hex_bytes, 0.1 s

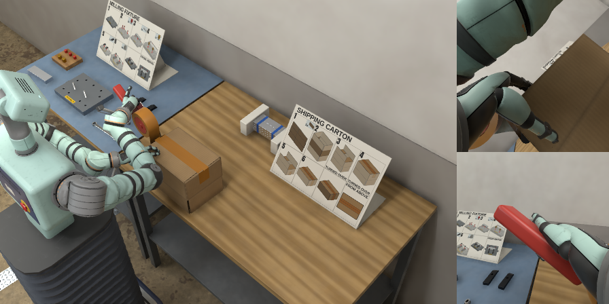R -467 1411 1610, -26 62 75, 74 -37 56, 0, tips 53 83 64, 18 34 67, 4 34 64. L -370 1484 1353, 67 71 23, -67 71 -22, 81, tips 13 10 103, 18 -90 104, 4 -91 105. Base. Camera 1643, -4 73 68, 100 5 0

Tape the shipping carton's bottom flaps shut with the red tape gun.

85481B8007EF87B834FFF80080080080080080080080080080C7D87CF800800800174800800800800800800800800800800800800
